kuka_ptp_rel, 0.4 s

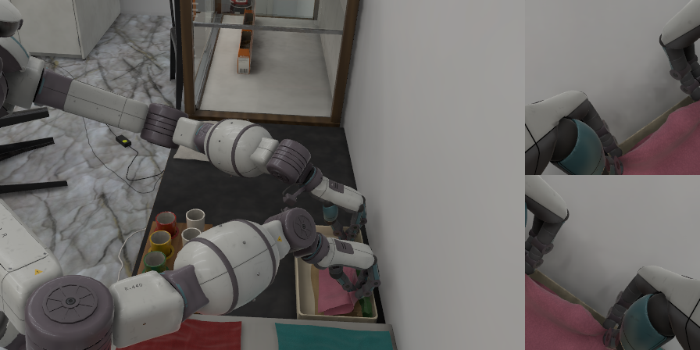R joints 111 60 -90 94 39 -50 64, 898 -402 70, 25 -5 -97, 95 -16 25, 0, tips 22 50 152, 30 67 155, 6 62 153. L joints 96 0 -61 67 22 -62 42, 944 -231 70, 23 -8 -97, -92 30 -25, 0, tips 21 -44 154, 28 -63 155, 6 -61 154. Torso joints 385. Base. Camera 483 -1104 927, 21 79 -58, 97 -22 5

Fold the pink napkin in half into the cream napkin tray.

R: PTP_REL {A1 -0.40, A2 -0.03, A3 0.12, A4 -0.10, A5 -1.05, A6 0.52, A7 0.64}
L: PTP_REL {A1 0.26, A2 0.20, A3 -0.86, A4 -0.22, A5 0.03, A6 0.87, A7 0.81}
